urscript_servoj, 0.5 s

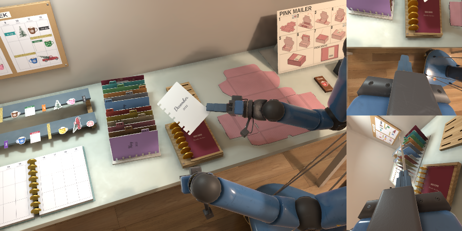R joints -6 -17 135 -36 -47 85, 508 -265 184, 92 -33 -21, -36 -51 -78, 1. L joints -11 35 82 34 -105 -64, 614 -11 122, 3 -56 -83, -100 -5 0, 0. Torso joints 588. Base. Camera 759 470 1035, -10 -64 -77, -99 12 3
servoj([-0.1131, -0.3052, 2.3599, -0.6343, -0.8244, 1.4874]) # right
rq_move(253) # right
servoj([-0.1901, 0.6060, 1.4357, 0.5986, -1.8270, -1.1120]) # left
rq_move(255) # left
set_torso([0.588])
set_base([0.000, 0.000, 0.0000])

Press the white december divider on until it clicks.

servoj([-0.5519, -0.3636, 2.1863, -1.2815, -1.1914, 2.4132]) # right
rq_move(255) # right
servoj([-0.3172, 0.5712, 1.4321, 0.5601, -1.7315, -1.0354]) # left
set_base([0.000, 0.000, -0.0001])
